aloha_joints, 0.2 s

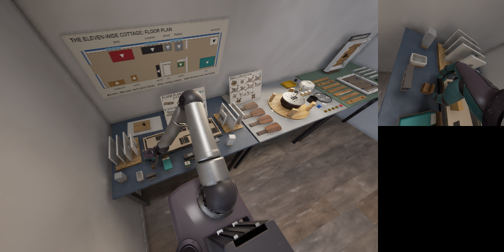R joints 5 71 30 106 -17 -14 -46, 453 243 78, 1 -1 -100, 45 89 0, 41, tips 14 18 125, 24 75 125, 6 75 125, -10 40 66, -21 39 60. Torso joints 881. Base. Camera 14 127 943, 58 -23 -78, -36 -93 0
[0.088, 1.234, 0.517, 1.848, -0.290, -0.244, -0.804, 0.43, 0.014, 0.018, 0.125, 0.024, 0.075, 0.125, 0.006, 0.075, 0.125, -0.010, 0.040, 0.066, -0.021, 0.039, 0.060, 0.881, 0.000, 0.000, 0.000]

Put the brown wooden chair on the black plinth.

[0.146, 1.280, 0.574, 1.822, -0.411, -0.154, -0.839, 0.43, 0.014, 0.018, 0.125, 0.024, 0.075, 0.125, 0.006, 0.075, 0.125, -0.010, 0.040, 0.066, -0.021, 0.039, 0.060, 0.881, 0.000, 0.000, 0.000]
